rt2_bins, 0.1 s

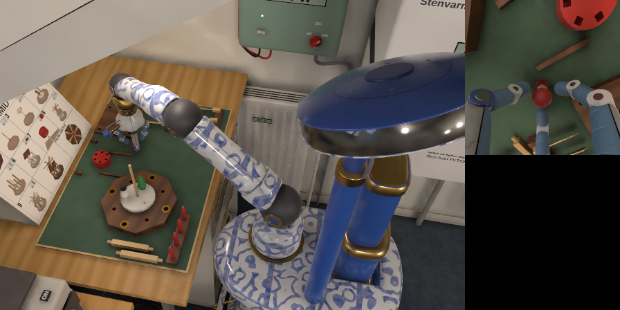R 568 -269 849, 0 0 -100, 49 -87 0, 39, tips 0 -28 146, 24 14 146, -24 14 147. Base. Camera 52 721 2062, 12 -63 -77, -98 -19 0

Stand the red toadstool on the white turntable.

0 128 128 125 128 128 128 186 128 128 128 128 128 128 128 128 128 128 128 128
